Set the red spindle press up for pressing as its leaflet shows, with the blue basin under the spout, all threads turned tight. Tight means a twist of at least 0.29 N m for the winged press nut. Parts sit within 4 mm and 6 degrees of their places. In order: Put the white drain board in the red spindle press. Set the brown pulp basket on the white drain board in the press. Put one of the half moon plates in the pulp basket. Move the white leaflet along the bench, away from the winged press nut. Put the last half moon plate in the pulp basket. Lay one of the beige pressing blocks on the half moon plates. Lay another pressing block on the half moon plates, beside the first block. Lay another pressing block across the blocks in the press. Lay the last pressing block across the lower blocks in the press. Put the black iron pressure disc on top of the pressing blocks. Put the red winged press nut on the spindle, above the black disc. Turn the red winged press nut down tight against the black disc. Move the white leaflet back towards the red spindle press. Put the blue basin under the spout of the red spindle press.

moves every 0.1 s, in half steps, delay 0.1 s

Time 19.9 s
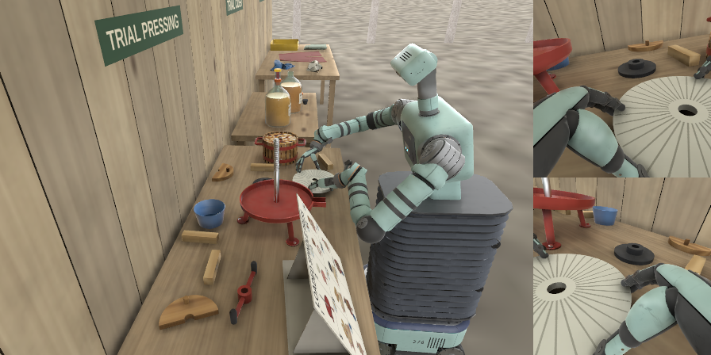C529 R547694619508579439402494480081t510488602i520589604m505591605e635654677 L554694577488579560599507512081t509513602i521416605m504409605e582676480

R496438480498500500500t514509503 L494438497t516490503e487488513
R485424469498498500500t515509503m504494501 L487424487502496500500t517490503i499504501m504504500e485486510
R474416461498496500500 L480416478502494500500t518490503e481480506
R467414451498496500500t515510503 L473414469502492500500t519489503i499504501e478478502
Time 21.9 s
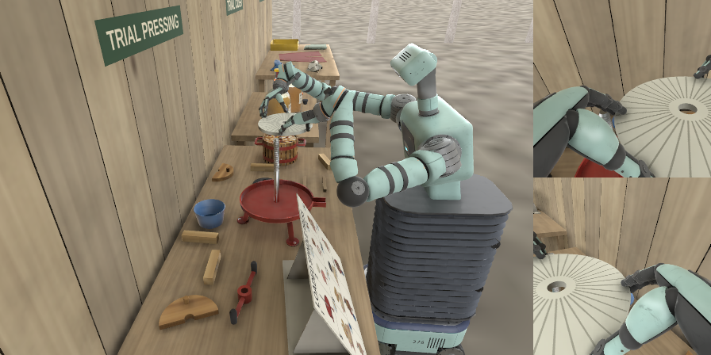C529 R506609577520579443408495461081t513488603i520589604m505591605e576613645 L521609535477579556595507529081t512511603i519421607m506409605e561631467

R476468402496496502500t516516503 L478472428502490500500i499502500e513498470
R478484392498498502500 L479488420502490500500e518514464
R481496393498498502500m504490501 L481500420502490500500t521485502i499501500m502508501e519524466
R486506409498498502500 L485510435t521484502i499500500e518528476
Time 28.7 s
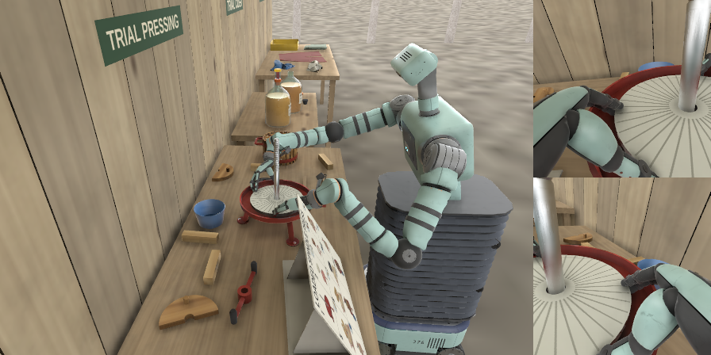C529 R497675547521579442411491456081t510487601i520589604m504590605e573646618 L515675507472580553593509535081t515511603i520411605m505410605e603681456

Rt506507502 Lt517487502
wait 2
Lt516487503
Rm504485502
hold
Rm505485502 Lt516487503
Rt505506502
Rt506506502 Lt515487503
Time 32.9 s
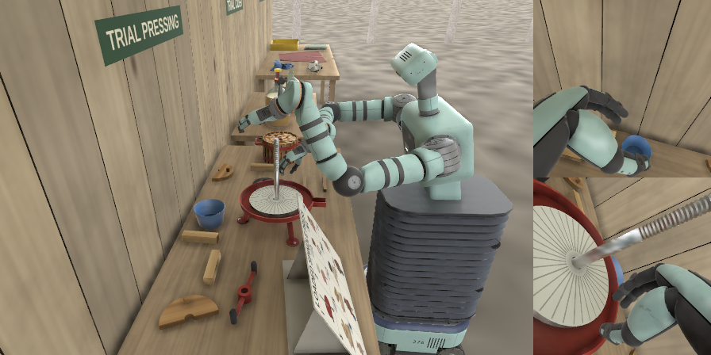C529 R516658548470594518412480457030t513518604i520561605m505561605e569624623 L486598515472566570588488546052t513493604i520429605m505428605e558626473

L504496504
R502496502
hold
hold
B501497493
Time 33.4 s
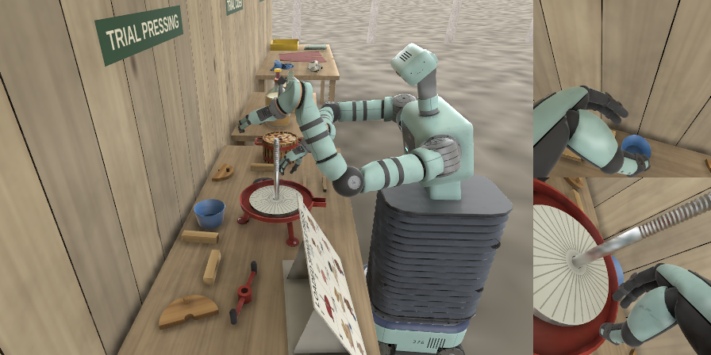C529 R517658549470594518412480457030t513518604i520561605m505561605e569624624 L486598515472566570588488546052t513493604i520429605m505428605e558626473

B504492478
B507486461
B509480447
B510477439
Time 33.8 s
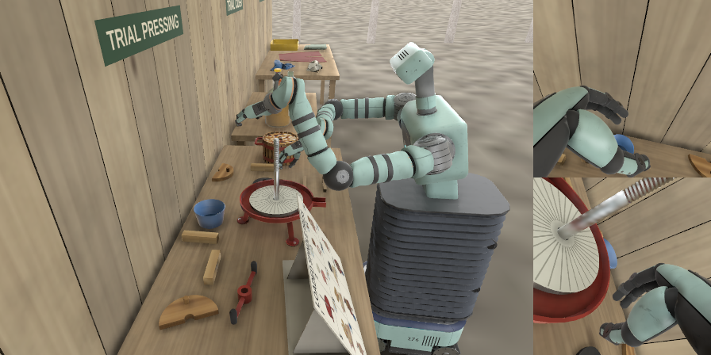C529 R516658565471593521409480464030t513518604i520561605m505561605e573625633 L482598534479566572592488538052t513493604i520429605m505428605e552626484

B510477438
B509479443
B507483453
B505488468
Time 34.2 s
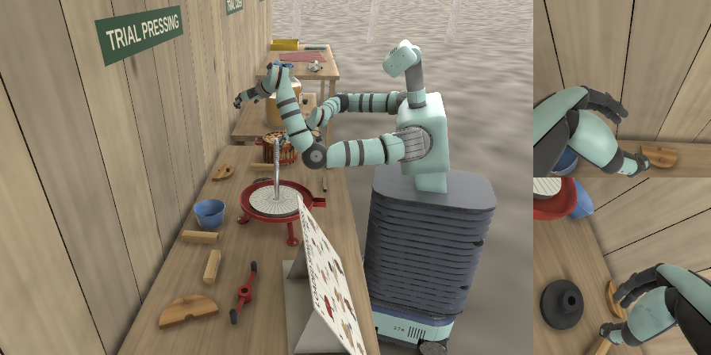C529 R519658603475594525404480481030t513518604i520561605m505561605e587624659 L480598579492566574597488521052t513493604i520429605m505428605e539626515

B503494485
R502498495502500499500 B503497489
R499498494 B506494477
B511488460
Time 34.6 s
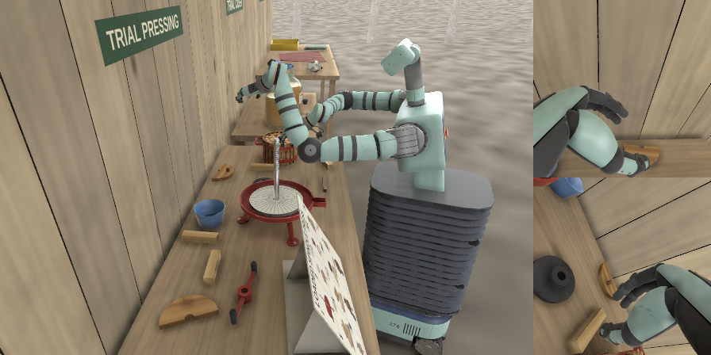C529 R521658614477593527403480487030t513518604i520561605m505561605e594624668 L481597592496566575598488515052t513493604i520429605m505428605e536626528

B515484447
B516481439
B516481438
B515483444
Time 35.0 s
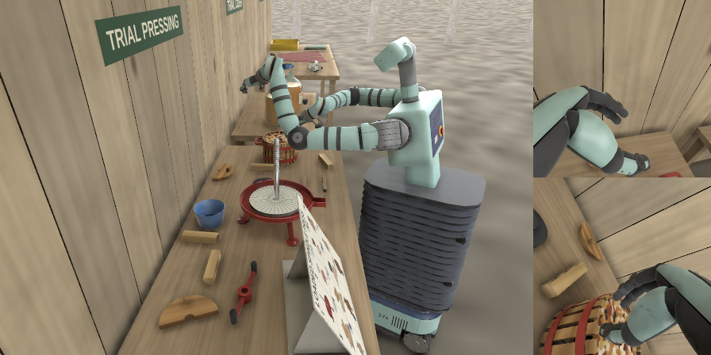C529 R528659647482594530402480504030t513518604i520561605m505561605e608625685 L485598632509566574599488499052t513493604i520429605m505428605e530626556

B512486455
B508491470
B504496486
hold
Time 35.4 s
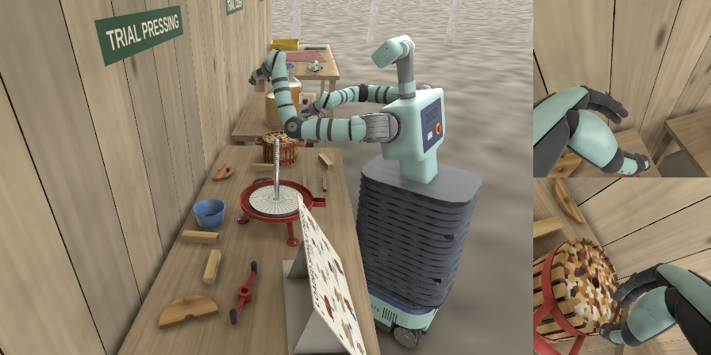C529 R537658669486594532403480515030t513518604i520561605m505561605e622624699 L493598659517566573598488487052t513493604i520429605m505428605e527626581

hold
hold
hold
hold
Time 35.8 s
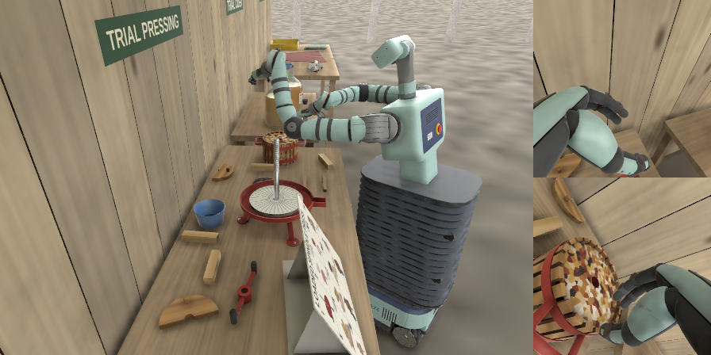C529 R537658668486594533403480515030t513518604i520561605m505561605e623624699 L492598658518566573598488487052t513493604i520429605m505428605e527626583

hold
hold
hold
R506498498503500500500 L498512501
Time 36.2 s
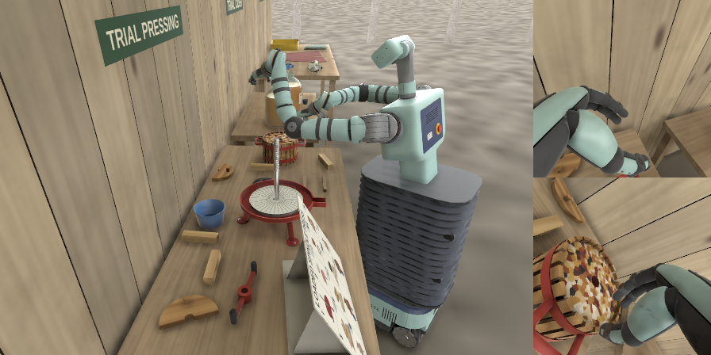C529 R537658668486594532403480515030t513518604i520561605m505561605e623624699 L492598658518566573598488487052t513493604i520429605m505428605e527626583

R509502498508502501500 L495530507502500499500
R510506496516502500500 L489554512503498495500
R513506494520502498500 L482574513505498493500
R515508492524504497500 L479590516505498493500
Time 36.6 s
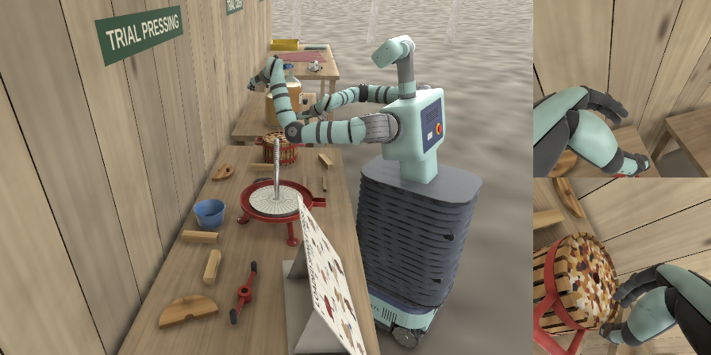C529 R538660668486591540403479514030t513518604i520561605m505561605e622625698 L490607660519564574598486487052t513493604i520429605m505428605e528631582

R516510491527504498500 L477594520505498493500
R517508493526504499500 L476596518505498493500
R517508493526504499500 L479598518505498493500
R517510493527504498500 L477596520505496493500
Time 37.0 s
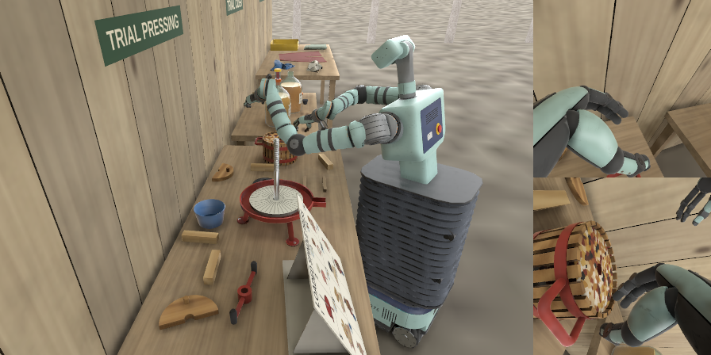C529 R542662667489581557403478513030t513518604i520561605m505561605e619626695 L484629665522560577597481488052t513493604i520429605m505428605e530643580

R517512493527506498500 L477594520505496493500
R517512493526506499500 L480594517505498493500
R517510493526504499500 L486594517503498495500
R516510494524504497500e489510481 L493586517502498496500
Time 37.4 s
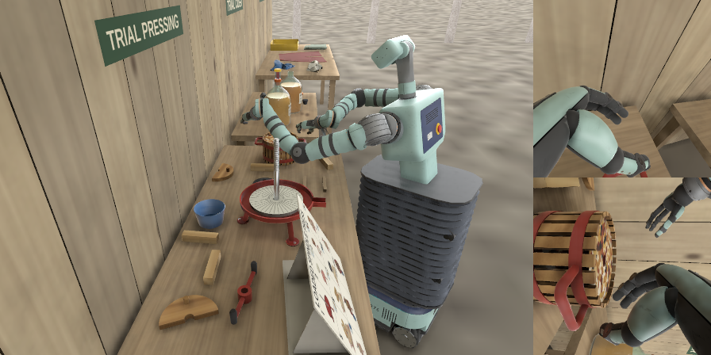C529 R545664666492568573404476512030t513518604i520561605m505561605e616629691 L479651669524557579596476489052t513493604i520429605m505428605e534652579

R516508494521504497500 L503572516503498497500
R513506494517502498500 L509552511
R510504496511502501500 L511530506
L507514502
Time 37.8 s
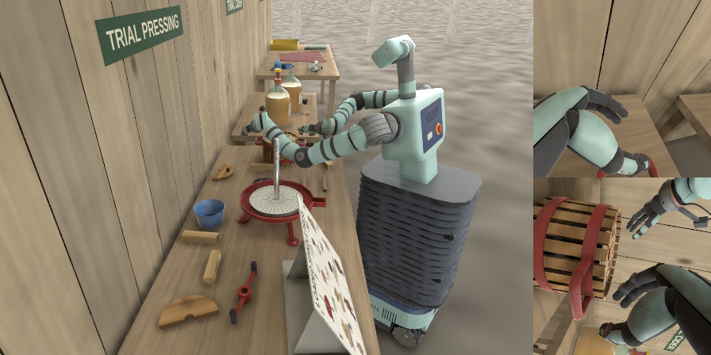C529 R547666665495556582403476510030t513518604i520561605m505561605e614632687 L479666672524555580596474489052t513493604i520429605m505428605e538658580

hold
hold
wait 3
L504494502
hold
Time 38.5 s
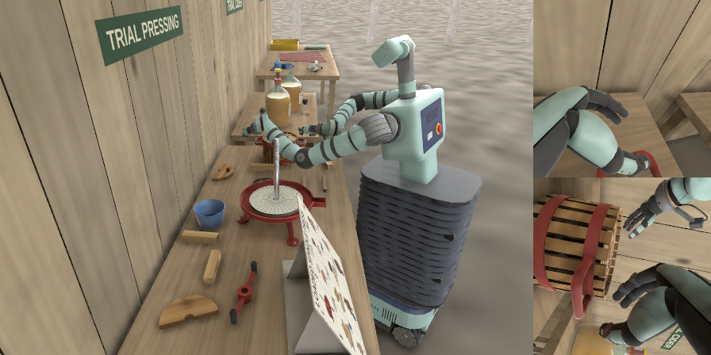C529 R547667665495556583404476510030t513518604i520561605m505561605e614633687 L479667672524555580596474489052t513493604i520429605m505428605e539659580

L503494500
hold
hold
R501508504 L507508502t500497500i500503500m500503500
R499522508502500499500 L511520504t500494500i500509500m500508500
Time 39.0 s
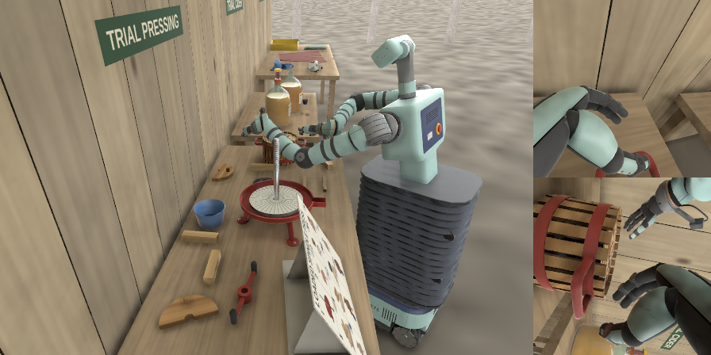C529 R547667665495556583404476510030t513518604i520561605m505561605e614633687 L479667673524555580596474489052t513493604i520429605m505428605e539659580

R496534511 L514532507499498498500i500505500m500511500
R496538511500498500500 L514538507t500495500i500505500m500505500
R496536511 L514536507t500496500i500505500m500505500
R497530508e497500497 L511530506t500496500
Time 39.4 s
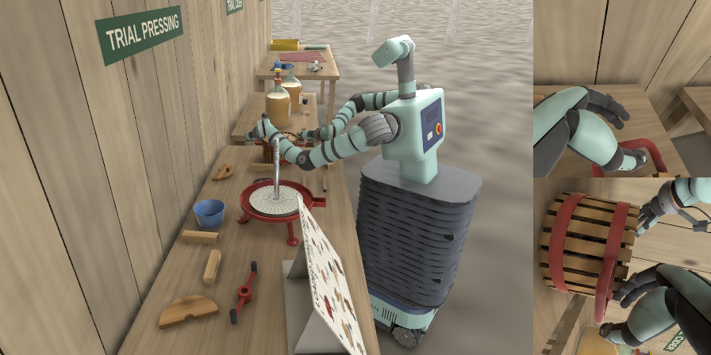C529 R546675668495555583403476510030t513518604i520561605m505561605e614635686 L482675674523555580596473490038t513487604i520435605m505437605e541662580

R498520504 L510520505t500496500
R498516504 L507514502i500501500m500502500
R498514504 L501508502498500501500t501490498i500504499m500505498
Rm502506502 Lt501484496i499508498m500508497
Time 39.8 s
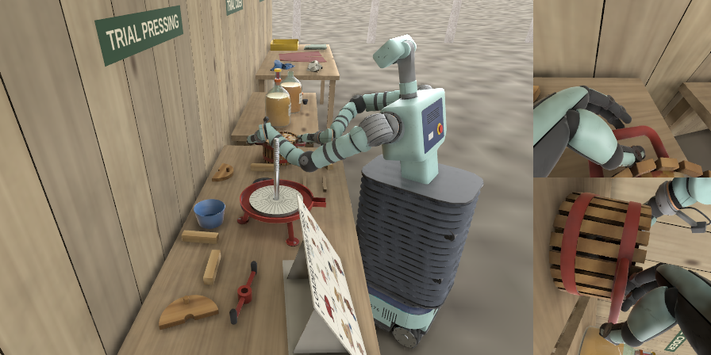C529 R546679668494555583404475509028t513518604i520561605m503556604e614635686 L483679675523555580596474490030t513482604i520440605m505440605e542664581

Lt500501500i500499500m500499500
Rm503508502
Rm503508501 Lt499510502
Rm503509501 Lt499505501
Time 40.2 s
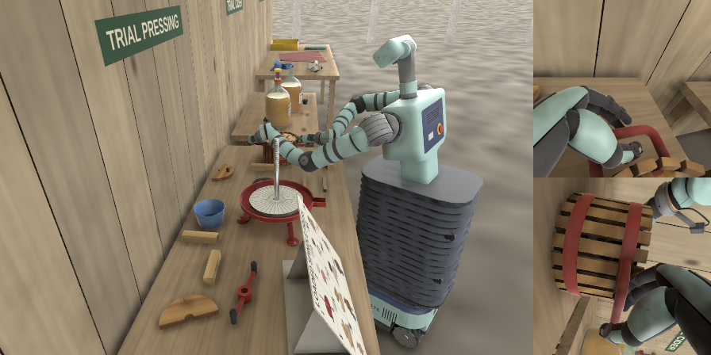C529 R546679668493555583404474509028t513518604i520561605m504557605e614636686 L483680675523556580596474490026t513479604i520440605m505441605e542664581

Rm504509501 L497500500
Rm504510501 L497502500
Rm504509501 L497500500
Rm504508500
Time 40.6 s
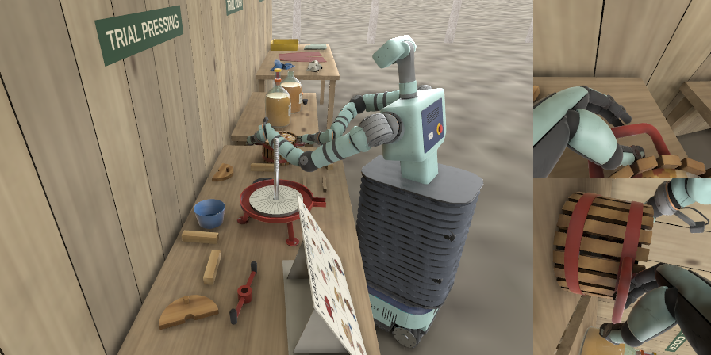C529 R546680669493555583404474509030t513518604i520561605m505560605e614636686 L483680675523556580596474490030t513482604i520439605m505440605e542663581

Rm504507500
R497498500m503506500
Lt500501500
Rt500501500i500499500m501503500 Lt500499500
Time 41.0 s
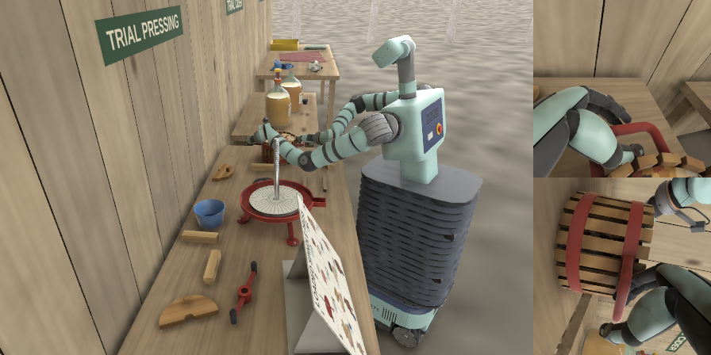C529 R545680669493555583404475509031t513518604i520561605m507563605e614636686 L482680675523556580596474490028t513480604i520439605m505440605e542663581

Rt500505500i500495500m499496500 Lt500496500i500504500m500504500
Rm499495500
Rt500505500i500495500m499494500 Lt499497500m500504500
Rt500504500i500495500m499494500 Lt499497500i500504500m500504500
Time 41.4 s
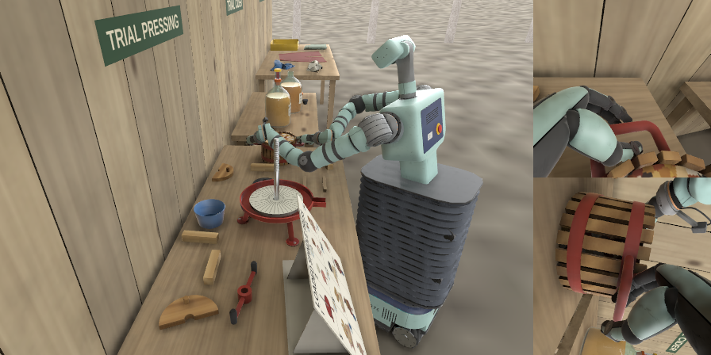C529 R545680669494555583403475509023t513522604i520557605m506559605e614636686 L482680675523556580596474490021t513477604i520443605m505443605e542663581

Rt500504500i500495500m499494500 Lt500497500m500504500
Rt500504500i500495500m500497500 Lt500497500i500504500m500504500
Rt500504500i500495500m500500499 Lt500497500i500504500m500504500
Rt500504500i500495500m500500499 Lt500497500i500504500m500504500
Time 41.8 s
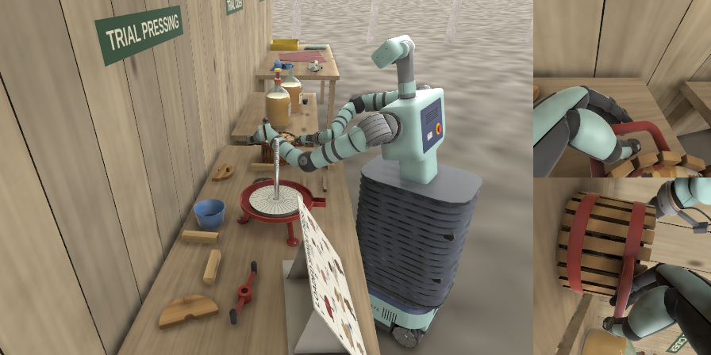C529 R545680669494555583403476509015t513526604i520551605m505556606e614636686 L482680675523556580596474490014t513473604i520446605m505448605e542663581

Rt500504500i500495500 Lt500497500i500504500m500504500
Rt500504500i500500499 Lt500497500i500502500m500504500
Rt500504500i500500499 Lt500497500i500499500m500504500
Rt500504500 Lt500496500m500505500
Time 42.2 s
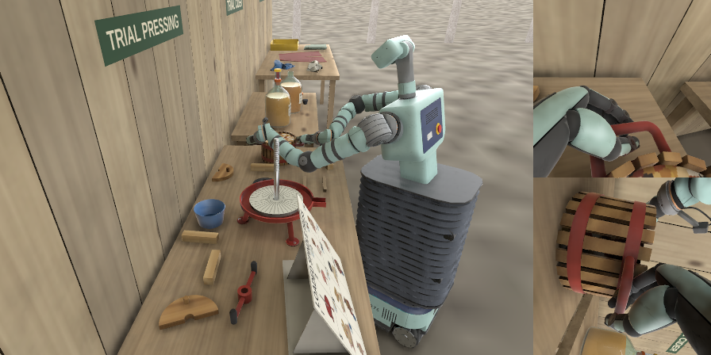C529 R545680669495555583403476510009t513531605i520549605m505556605e614636686 L482681675523556580596474490007t513470604i520449605m505452605e542664581

Rt500504500 Lm500505500
Rt499505500 Lt500496500m500504500
Rt500505498i499498499m500497499 Lt500496500
Rt501515493i498492497m500491497 Lt500497500
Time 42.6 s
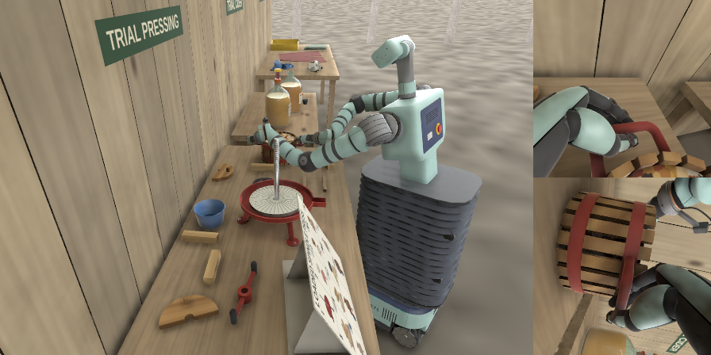C529 R545680669495555583403476510006t513535605i520549605m505556605e614636686 L482680675523556580596474490002t513467604i520448605m505457605e542664581

Rt503523487i498488495m499487494 Lt501493497i500504499m499504498
Lt502484493i499508498m499507496
Rt503523488i498490496m499487495 Lt503477488i498512496m499511493
Rt502524486i497491496m500486494 Lt504474486i498512495m499511493
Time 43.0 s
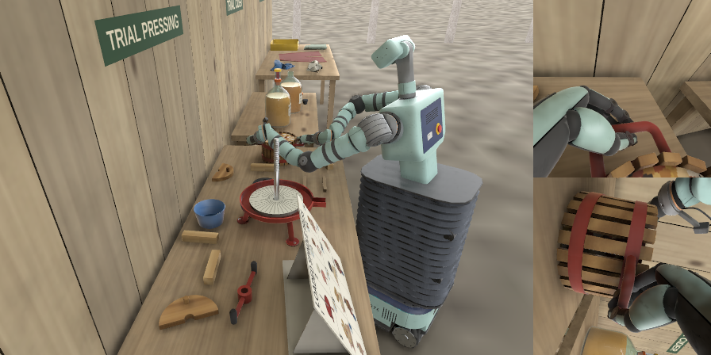C529 R545680669495555583403476509000t514538603i520545603m505554604e614636686 L483681675523556580596474490000t513465604i520450605m505460604e542664581

Rt502527484i497490496m500485494 Lt504472484i498513495m499511493
Rt503529481i497488494m499484492 Lt504472482i498514493m499510493
Rt502528482 Lm499507495
Ri498486494m499483492 Lt504475484i497514493m499506496
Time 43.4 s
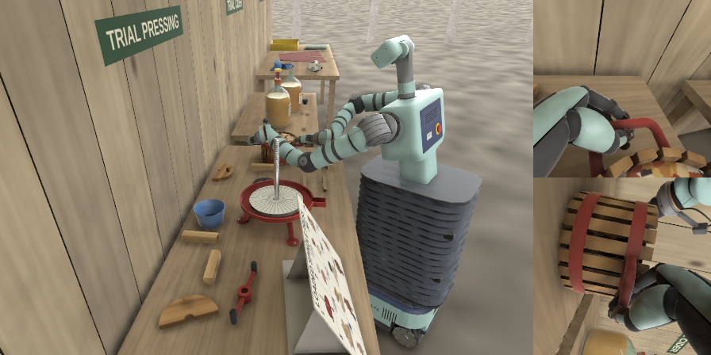C529 R545680669495555583403477509000t514539603i518546604m505554605e614636686 L483682675523556579596474491000t513458601i520453604m504468599e543664581

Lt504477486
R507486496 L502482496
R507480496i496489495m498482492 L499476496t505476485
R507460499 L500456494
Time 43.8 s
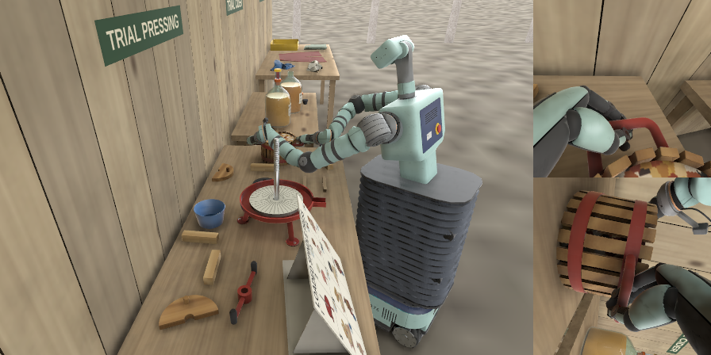C529 R545680669495555583403477509000t516539603i522544604m507554604e614635686 L483681675523556579596473491000t512459601i516453603m504469599e543664581

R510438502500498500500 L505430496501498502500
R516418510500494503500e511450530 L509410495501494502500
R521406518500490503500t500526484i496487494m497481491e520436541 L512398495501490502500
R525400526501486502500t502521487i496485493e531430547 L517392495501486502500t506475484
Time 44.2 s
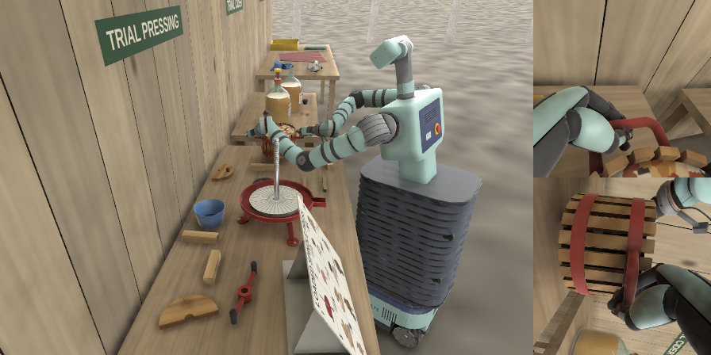C529 R545668671492556583403477506000t513546600i520545604m506551604e615630690 L483669675521556580596473494000t512458601i515453603m504468599e541662581

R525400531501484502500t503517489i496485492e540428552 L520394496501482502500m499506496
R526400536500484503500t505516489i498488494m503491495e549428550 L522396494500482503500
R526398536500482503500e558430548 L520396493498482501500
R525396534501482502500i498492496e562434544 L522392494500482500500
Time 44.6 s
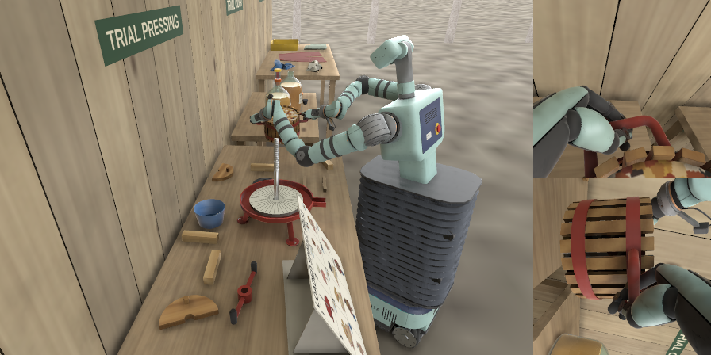C529 R549649679482556581403477494000t512551597i518540602m503545602e624615700 L487650675510556582596474506000t512458601i516453603m504468599e540659585

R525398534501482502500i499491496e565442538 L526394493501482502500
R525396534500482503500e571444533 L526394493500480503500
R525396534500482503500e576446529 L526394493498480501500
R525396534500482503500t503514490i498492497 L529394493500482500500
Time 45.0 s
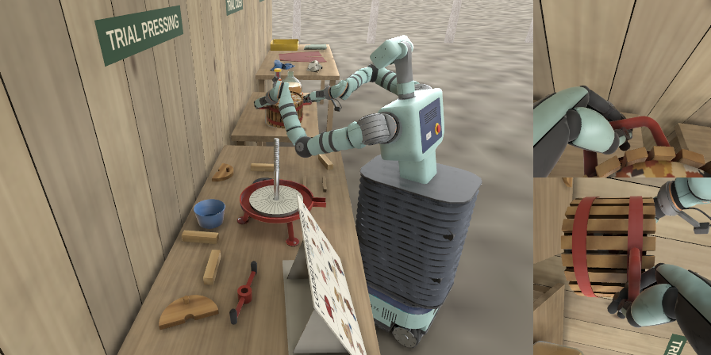C529 R552629687471556578404477481000t513552597i519540602m504545602e638601709 L491630675498556583594474520000t512458601i516453603m504469599e540651592

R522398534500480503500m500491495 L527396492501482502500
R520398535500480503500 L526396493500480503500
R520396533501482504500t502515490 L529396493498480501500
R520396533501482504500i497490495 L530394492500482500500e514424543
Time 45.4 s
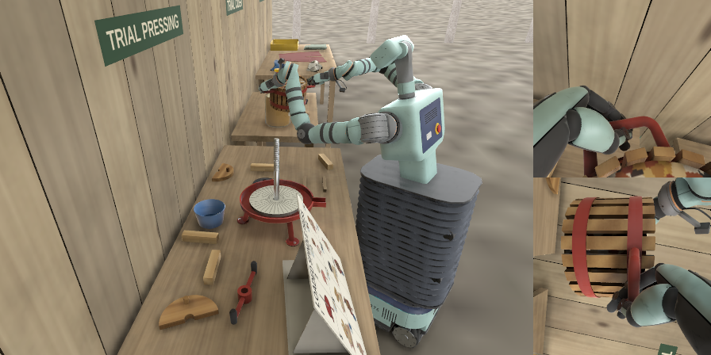C529 R555610695461556573408477468000t513552597i520541603m504545602e653592713 L496610674487556582591474532000t512458601i516453603m504469599e543641603

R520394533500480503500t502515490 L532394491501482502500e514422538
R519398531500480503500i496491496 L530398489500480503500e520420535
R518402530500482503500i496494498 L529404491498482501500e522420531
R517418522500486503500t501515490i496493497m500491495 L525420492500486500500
